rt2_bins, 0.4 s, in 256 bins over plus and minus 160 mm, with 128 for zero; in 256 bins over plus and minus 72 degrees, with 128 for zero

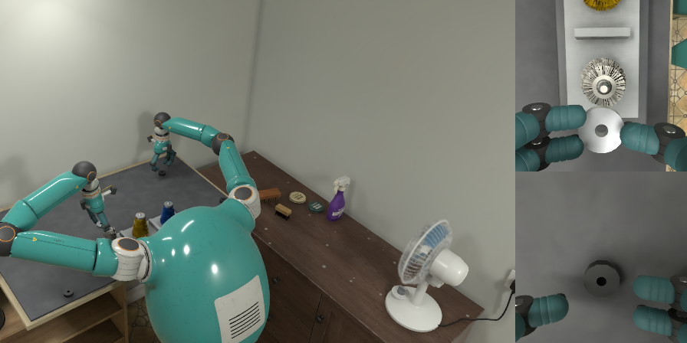R 643 -276 50, 0 0 -100, 27 -96 0, 43, tips 0 -31 130, 12 29 131, -12 29 131. L 322 178 166, 0 -18 -98, -100 8 -1, 23, tips 0 21 130, 12 -18 131, -12 -19 130. Base. Camera -915 769 1323, 57 -61 -56, -67 -73 11

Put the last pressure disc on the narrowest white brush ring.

0 128 128 125 128 128 128 168 128 128 128 128 128 128 128 128 128 128 125 128 128 128 128 240 128 128 128 128 128 128 128 128 128 128 128 128
